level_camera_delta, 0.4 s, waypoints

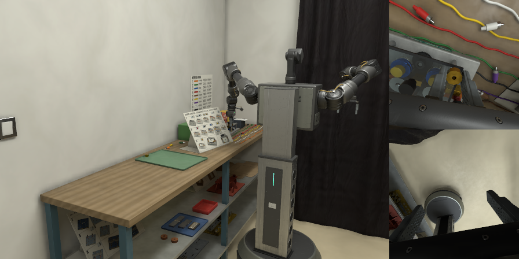R 1110 355 2318, 0 100 0, 84 0 -54, 110. L 310 518 2675, 0 100 0, -33 0 -95, 25. Base. Camera 612, 0 20 98, 100 0 0

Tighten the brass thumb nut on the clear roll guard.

R499500500 L500506502500502500475 B500500500
